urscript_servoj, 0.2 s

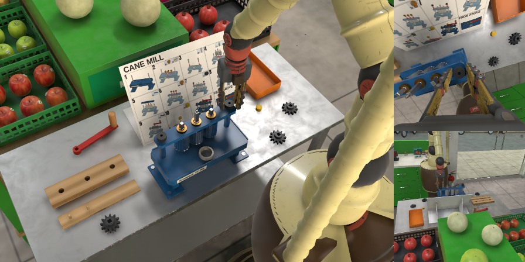R joints 2 5 39 106 0 30 -163, 482 -12 222, 0 0 -100, -32 -95 0, 39. Torso joints 312. Base. Camera -171 591 1233, 48 -36 -80, -56 -83 3
servoj([0.0277, 0.0838, 0.6846, 1.8477, -0.0040, 0.5223, -2.8436])
rq_move(179)
set_torso([0.312])
set_base([0.000, 0.000, 0.0000])

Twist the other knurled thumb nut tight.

servoj([0.0267, 0.0830, 0.6839, 1.8482, -0.0058, 0.5241, -2.8759])
rq_move(204)
set_base([0.000, 0.000, -0.0003])
